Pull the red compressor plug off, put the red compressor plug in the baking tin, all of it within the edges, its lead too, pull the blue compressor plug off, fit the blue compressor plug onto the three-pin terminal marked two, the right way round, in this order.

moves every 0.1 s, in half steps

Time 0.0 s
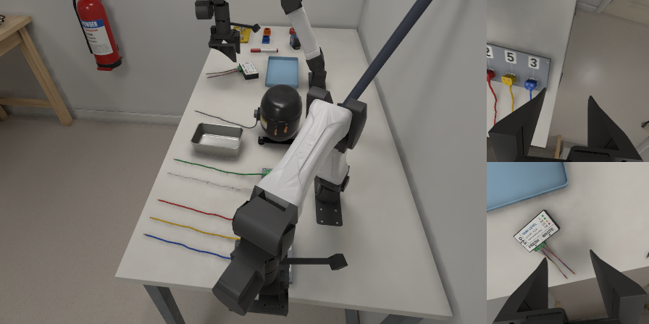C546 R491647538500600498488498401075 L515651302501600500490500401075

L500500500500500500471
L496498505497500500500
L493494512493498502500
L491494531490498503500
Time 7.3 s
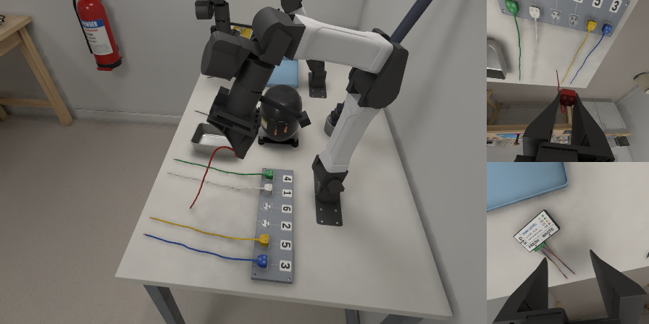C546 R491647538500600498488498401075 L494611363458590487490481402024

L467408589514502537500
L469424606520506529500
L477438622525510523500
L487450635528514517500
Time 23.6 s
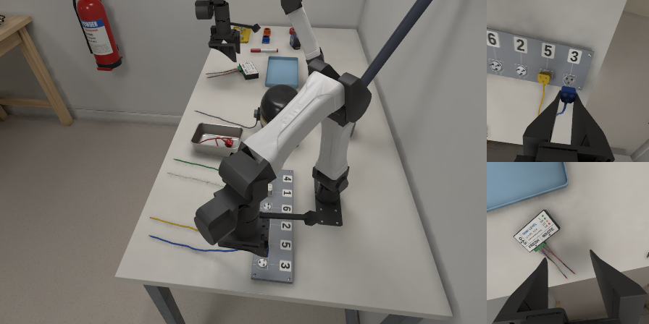C546 R491647538500600498488498401075 L508655327500600498487498401024

L489502530489498507500
L496504556488494506500
L506502579489492504500
L513500592490490503500
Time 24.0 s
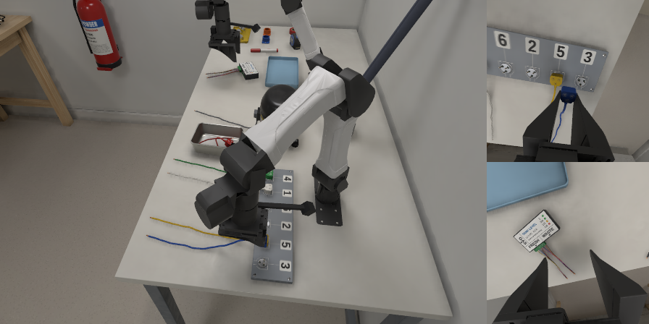C546 R491647538500600498488498401075 L508657336499600497485496401024

L515502596
L516506592
L511514576492490504500
L505522555493492505500
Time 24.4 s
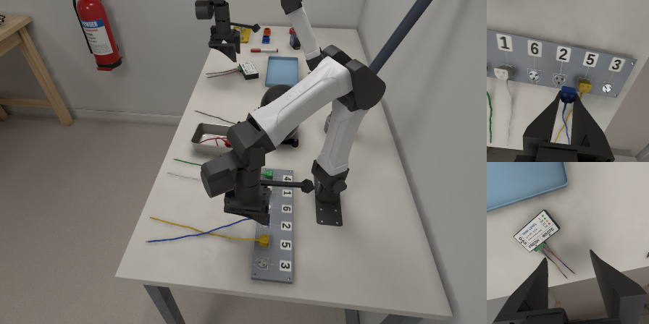C546 R491647538500600498488498401075 L510658350500600496485497401024

L499532533493494505500
L498540516494496501500
L498536506494498501500
L500526500
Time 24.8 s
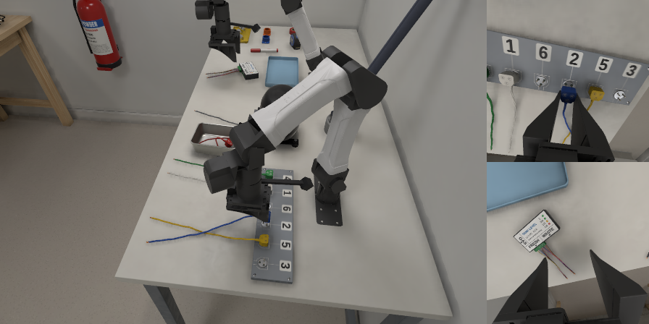C546 R491647538500600498488498401075 L511663354501600497486497401024

L502520497496500499500
L504514498
hold
L502508497
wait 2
L502510491496496499500
L503514487496494499500
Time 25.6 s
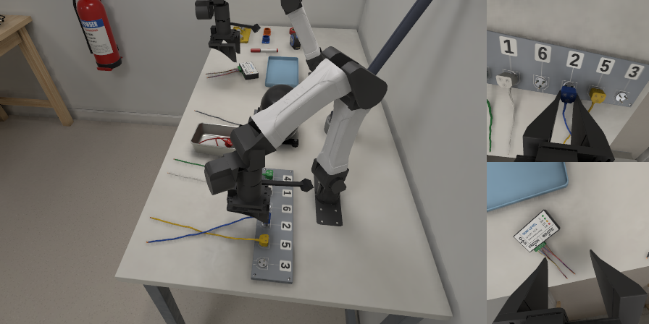C546 R491647538500600498488498401075 L511664354500600497486497401024

L504516485
L504518488
L506518489
L505520491
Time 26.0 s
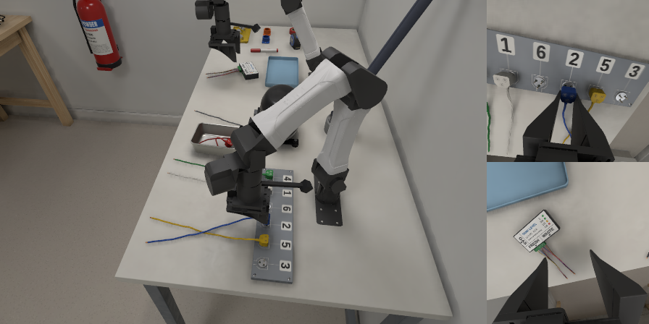C546 R491647538500600498488498401075 L511665353499600496487496401024

L500522490
L497524490497498498500
L493522487496498499500
L487518484495498503500
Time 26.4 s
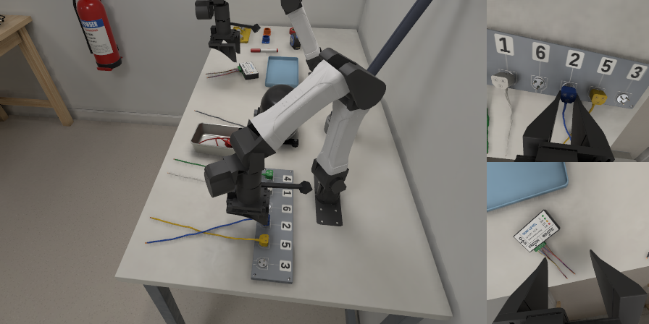C546 R491647538500600498488498401075 L511666353500600496487497401024

L485516483
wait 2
L495530493499498502500
L502544501504498498500
L505560509507496498500
L505574517512496497500
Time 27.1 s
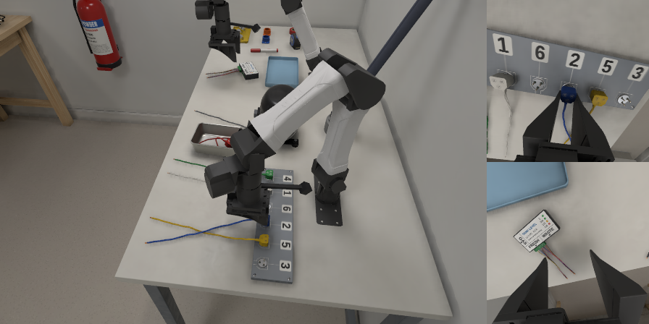C546 R491647538500600498488498401075 L511667354500600497487497401024

L507580521514496496500
L508584525517496495500
L510584526
L505574522
L503558515510498497500
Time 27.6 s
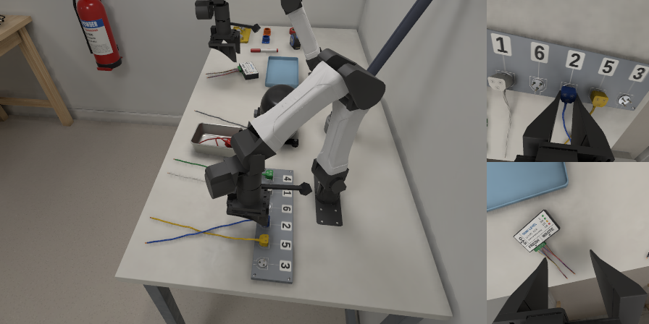C546 R491647538500600498488498401075 L512669354501600498487498401024

L501534506504498498500
L501498493496498499500
L505472484490498497500
L507470482490498497500
L508470483
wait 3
L504480488492498497500
L505486491494498498522
L503488492
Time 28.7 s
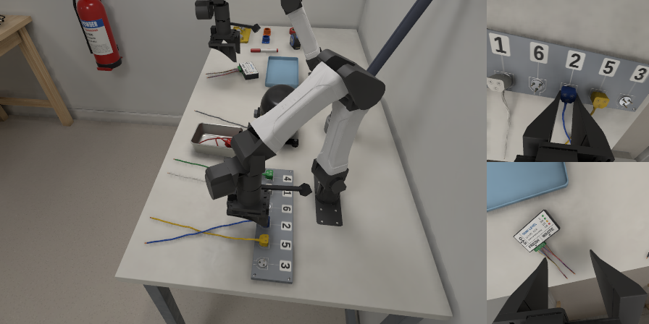C546 R491647538500600498488498401075 L512668354500600496487496401031

hold
L501488493496498499500
hold
L505480494497498498500
L509466495498498496500
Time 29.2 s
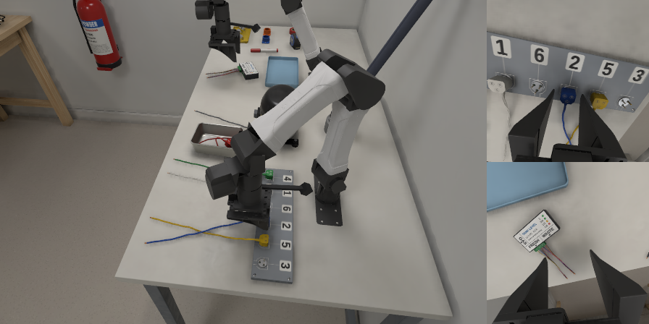C546 R491647538500600498488498401075 L512667354502600496487497401046

L515442497498498493500
L521416499499498492500
L521398499
L520392501
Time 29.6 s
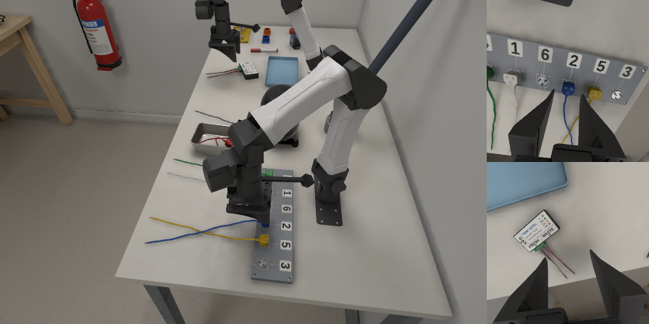C546 R491647538500600498488498401075 L512658354503600497487497401046

L514406498497498498500
L510430497496498499500
L511454496496498499500
hold
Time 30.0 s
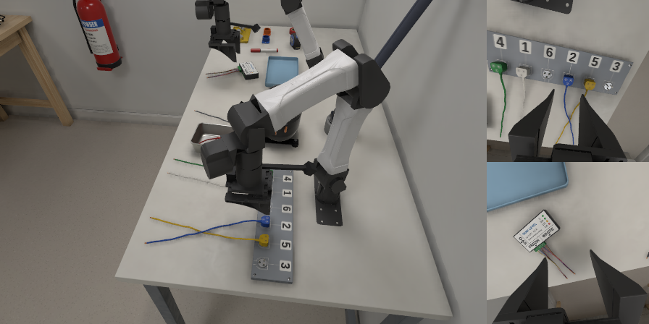C546 R491647538500600498488498401075 L512650354503600497487497401046

hold
L505480494
hold
hold
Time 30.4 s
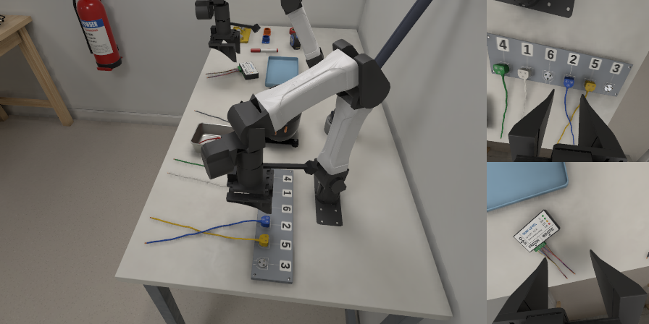C546 R491647538500600498488498401075 L513650354504600498487498401046

hold
hold
hold
hold
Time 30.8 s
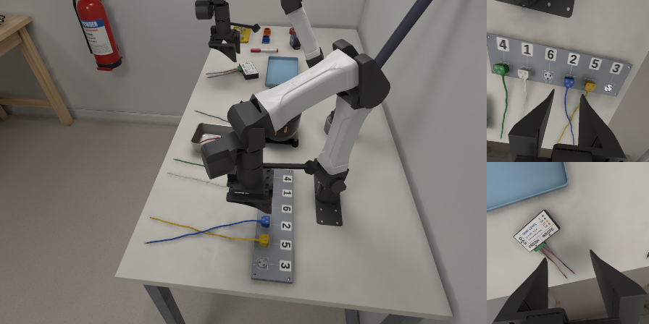C546 R491647538500600498488498401075 L513650354504600497487498401046

hold
hold
hold
hold
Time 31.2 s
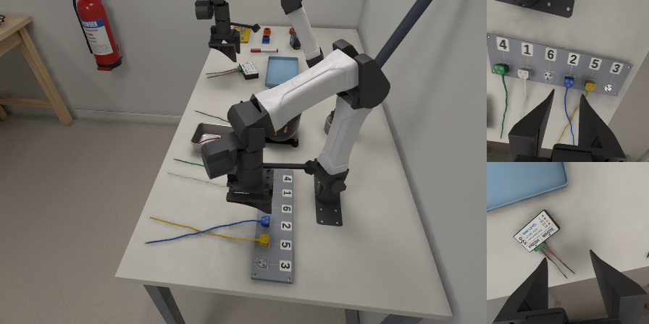C546 R491647538500600498488498401075 L513650354504600497487498401046

done
